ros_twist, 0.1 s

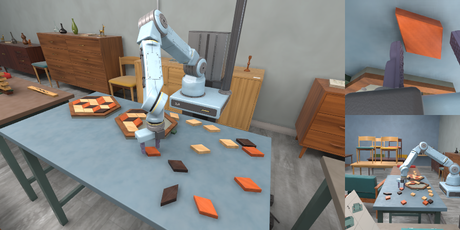R 599 62 29, 0 0 -100, 88 -48 0, 51. Base. Camera 1046 361 469, -78 -40 -49, -47 88 2

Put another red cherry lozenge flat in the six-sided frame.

twist: {linear: {x: -0.001, y: -0.004, z: 0.002}, angular: {x: 0.00, y: 0.00, z: 0.00}}
gripper: {position: 0.012}
cmd_vel: {linear: {x: 0.000, y: 0.000}, angular: {z: 0.00}}
